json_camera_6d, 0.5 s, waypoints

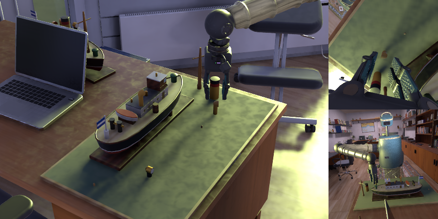R 165 -59 1551, 2 82 57, -100 -2 6, 40. Camera 1657, -2 -83 -56
{"arm": {"position": [0.165, -0.059, 1.551], "rotation": [-0.059, 0.568, -0.821, -0.998, -0.020, 0.057], "gripper": 0.040}}

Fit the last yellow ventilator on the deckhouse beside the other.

{"arm": {"position": [0.166, -0.030, 1.571], "rotation": [-0.021, 0.567, -0.823, -1.000, 0.002, 0.026], "gripper": 0.040}}
